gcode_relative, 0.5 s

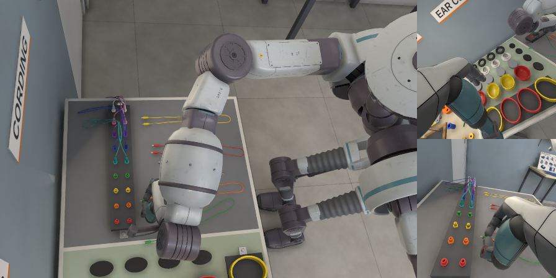R 751 121 38, 31 -17 -93, -27 -96 8, 0, tips 24 47 133, 27 68 135, 9 55 82. L 435 518 252, 0 0 -100, -100 0 0, 119, tips 21 14 152, 30 -130 154, 6 -130 154. Base. Camera 805 437 1068, -22 -44 -87, -98 11 19

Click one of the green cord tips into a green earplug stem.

T1 G91 G1 X21.4 Y-25.1 Z36.1 A6.3 B21.7 C33.9 S0.0
T1 M100 (thumb) 0.9 2.1 -0.8
T1 M100 (index) 0.9 -2.1 -1.6
T1 M100 (middle) 0.0 1.0 -1.5
